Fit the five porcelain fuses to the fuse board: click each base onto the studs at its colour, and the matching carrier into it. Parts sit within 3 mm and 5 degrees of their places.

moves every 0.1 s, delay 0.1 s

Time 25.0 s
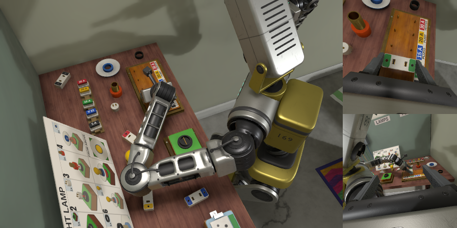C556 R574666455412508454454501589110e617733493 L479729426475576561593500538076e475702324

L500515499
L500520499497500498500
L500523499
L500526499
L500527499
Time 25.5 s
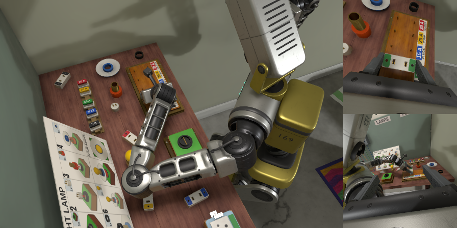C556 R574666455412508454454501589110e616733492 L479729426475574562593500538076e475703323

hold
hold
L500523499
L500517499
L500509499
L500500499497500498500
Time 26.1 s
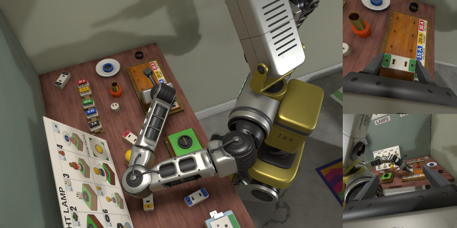C556 R574666455412508454454501589110e616733493 L479729426475574562593500538076e475703323

L500494500499499499500
L500490500
L500493500
L500497500
hold
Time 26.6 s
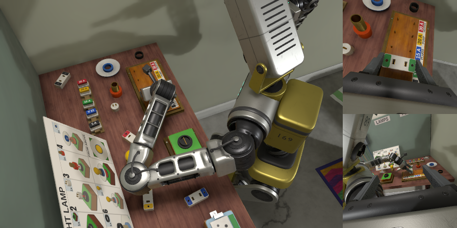C556 R574666455412508454454501589110e617732493 L479727426475576560592500538076e474701325

hold
L501504499
L501509499
L500511499
L500511500
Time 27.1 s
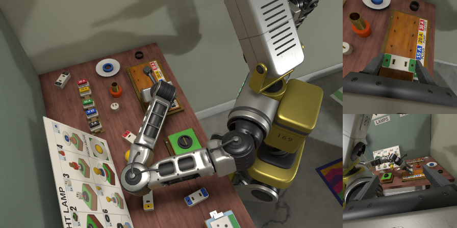C556 R574666455412508454454501589110e617733493 L479729425475576560592500538076e475702324

L500512500499500499500e501502499
L500518499e502504499
L500522499497500498500e502506500
L500526499
L500527499
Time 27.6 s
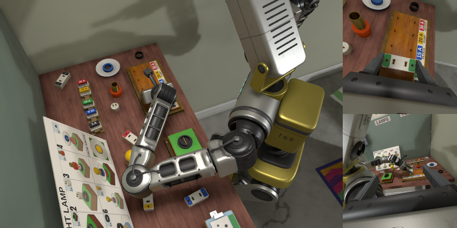C556 R574666455412508454454501589110e616733492 L479729425474574562592500538076e475702323

hold
L500527499494500497500
hold
hold
L500522499
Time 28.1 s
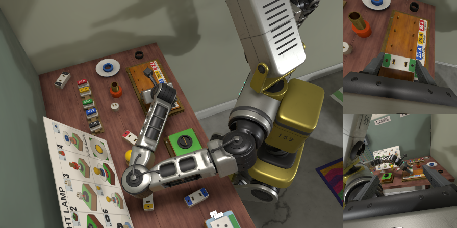C556 R574666455412508454454501589110e616733492 L479729425474574562592500538076e475702323

L500517499
L500509499496500498500
L500500500498500499500
L500494500
L500490500
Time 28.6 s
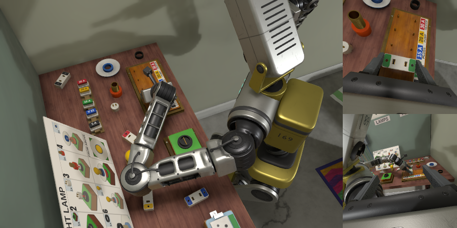C556 R574666455412508454454501589110e616733492 L479729425475576560592500538076e475702324

L501492500
L500497500
hold
hold
L501505499
L501509499
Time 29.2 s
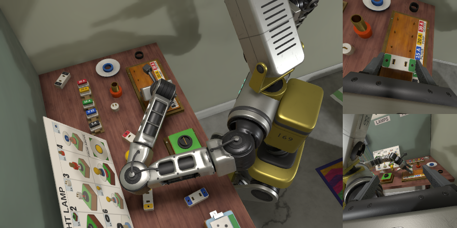C556 R574666455412508454454501589110e616733492 L479727425475576560592500538076e474700325

L500511499
L500511500
L500512500
L500512500499500499500
L500513499498500499500
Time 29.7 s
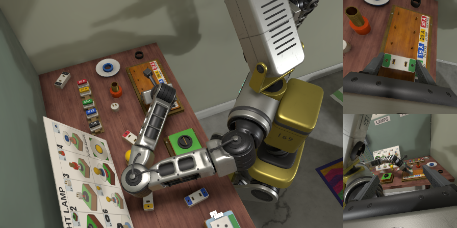C556 R574666455412508454454501589110e616733492 L480732425475576560592500538076e475703324

L500517499497500499500
hold
hold
L500510500498500499500
L500504500500500500500
L500500500
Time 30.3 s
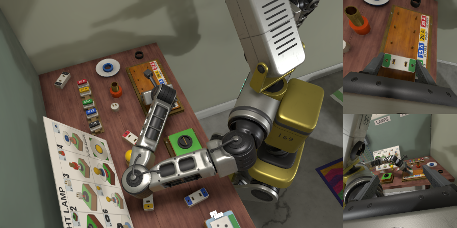C556 R574666455412508454454501589110e616733492 L480732425475576560592500538076e475704323

L500498500
L500497500
hold
hold
hold
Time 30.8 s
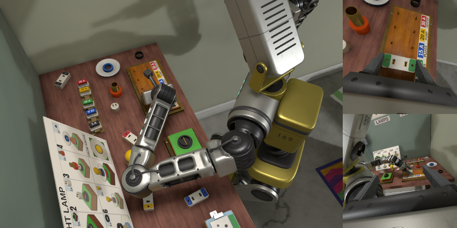C556 R574666455412508454454501589110e616733492 L480732425475576560592500538076e475703323

L500499500
L500501500501500500510
L500501500501500500507
hold
hold
hold
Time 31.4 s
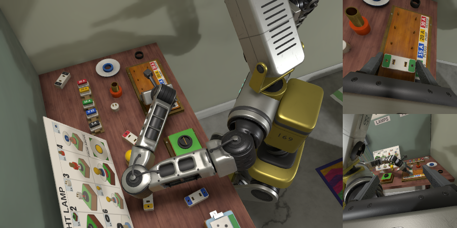C556 R574666455412508454454501589110e616733492 L480732425475576561592500538083e475704323

L500501500
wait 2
L500496500
L500490500
L500479500e496486503
L500470500e495481505
L500461500e495478507
